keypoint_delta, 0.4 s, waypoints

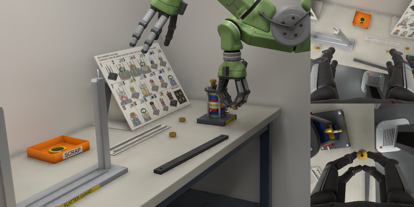R 244 385 1531, -1 100 -1, 78 0 -63, 18, tips 18 -17 146, 18 17 146, -18 7 142, -18 -7 142. L -17 130 1247, -43 88 19, 40 0 92, 126, tips 18 74 147, 18 -74 147, -18 -74 147, -18 74 147. Base. Camera 478, -1 23 97, 100 5 0

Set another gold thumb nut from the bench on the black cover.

R465429538513501493490501512t500508497i500487495m500498499r500502499 L500500501501501498499499499t500500500r500500500 B500500500
